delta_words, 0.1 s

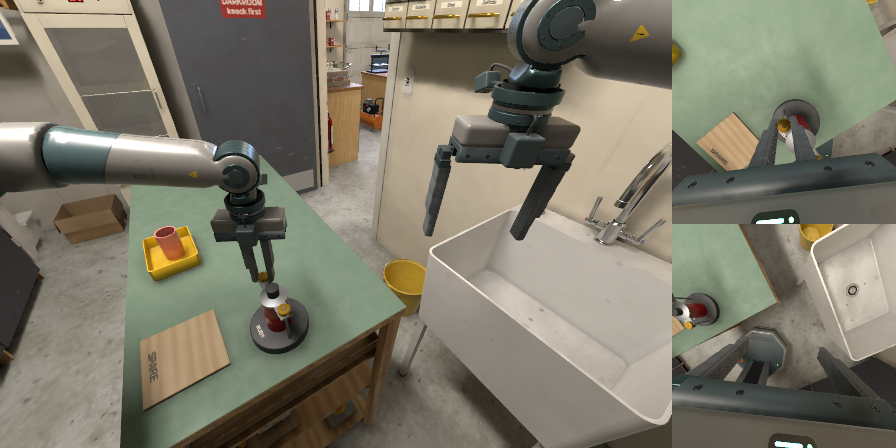R 218 255 330, 0 100 0, 100 0 -7, 128. L -163 441 402, 0 100 0, 100 0 6, 24. Base. Camera 1436, 0 60 80, 100 0 0

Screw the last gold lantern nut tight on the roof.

R right 0 L left 1 near 1 cw 36 close 6 B500500500
